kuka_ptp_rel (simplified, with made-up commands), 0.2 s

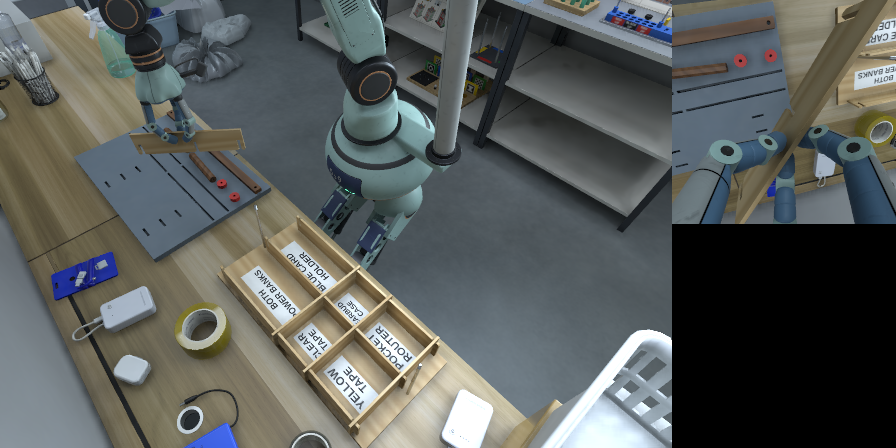R joints 24 7 102 15 66 -82, 397 -128 260, 1 17 -99, 62 77 14, 10, tips 0 -6 146, 14 10 146, -14 9 147. Torso joints 199. Base. Camera 604 620 810, -41 -47 -78, -75 66 0

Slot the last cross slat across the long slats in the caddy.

PTP_REL {A1 -6.41, A2 -2.11, A3 2.51, A4 -1.12, A5 -0.84, A6 0.98}
GRIP(0.0)
